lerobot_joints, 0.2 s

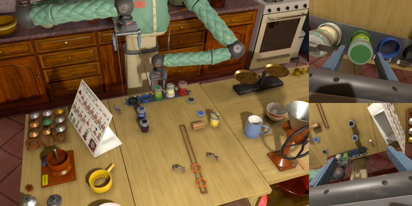R joints 96 53 -82 125 -80 98 -107, 613 -192 578, 0 0 -100, 0 -100 0, 110. L joints 50 35 -103 130 41 -87 105, 359 28 96, 0 0 -100, 6 -100 0, 66. Torso joints 941. Base. Camera 1899 -335 1297, -74 16 -65, 22 98 0
{"right_j1.pos": 95.8, "right_j2.pos": 52.9, "right_j3.pos": -81.7, "right_j4.pos": 125.1, "right_j5.pos": -80.0, "right_j6.pos": 98.5, "right_j7.pos": -106.8, "right_grip.pos": 100, "left_j1.pos": 50.2, "left_j2.pos": 34.7, "left_j3.pos": -103.1, "left_j4.pos": 130.4, "left_j5.pos": 41.4, "left_j6.pos": -86.6, "left_j7.pos": 105.0, "left_grip.pos": 60, "t1.pos": 940.5, "forward.pos": 0.0, "left.pos": 0.0, "turn_left.pos": 0.0}

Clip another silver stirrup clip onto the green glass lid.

{"right_j1.pos": 95.8, "right_j2.pos": 52.9, "right_j3.pos": -81.7, "right_j4.pos": 125.1, "right_j5.pos": -80.0, "right_j6.pos": 98.4, "right_j7.pos": -106.8, "right_grip.pos": 100, "left_j1.pos": 52.0, "left_j2.pos": 35.3, "left_j3.pos": -101.7, "left_j4.pos": 131.8, "left_j5.pos": 43.9, "left_j6.pos": -87.6, "left_j7.pos": 103.6, "left_grip.pos": 60, "t1.pos": 940.7, "forward.pos": 0.0, "left.pos": 0.0, "turn_left.pos": 0.0}
